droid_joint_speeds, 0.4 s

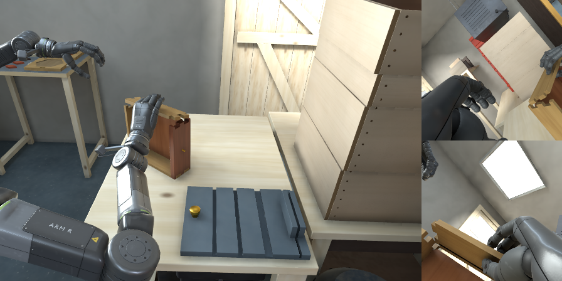R joints 63 48 -72 115 -61 -31 120, 551 -52 218, 80 55 -24, 15 20 97, 4, tips 17 41 123, 22 60 123, 3 58 120, -12 81 122, -28 83 109. L joints 74 74 -46 120 90 -36 5, 488 205 292, 52 -42 -74, -54 51 -67, 56, tips 15 -11 124, 21 -82 125, 4 -82 125, -13 -83 122, -28 -85 109. Torso joints 261. Base. Camera 96 -798 642, 59 61 -53, 73 -68 4

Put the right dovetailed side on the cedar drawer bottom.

[-0.07, -0.06, 0.02, -0.02, -0.09, -0.04, 0.05, 1.00, 0.000, 0.000, 0.000, 0.000, 0.000, 0.000, 0.000, 0.000, 0.000, 0.000, 0.000, 0.000, 0.000, 0.000, 0.000, 0.00, 0.00, 0.00, 0.00, 0.00, 0.00, 0.00, 0.42, 0.000, 0.000, 0.000, 0.000, 0.000, 0.000, 0.000, 0.000, 0.000, 0.000, 0.000, 0.000, 0.000, 0.000, 0.000, 0.000, 0.000, 0.000, 0.000]
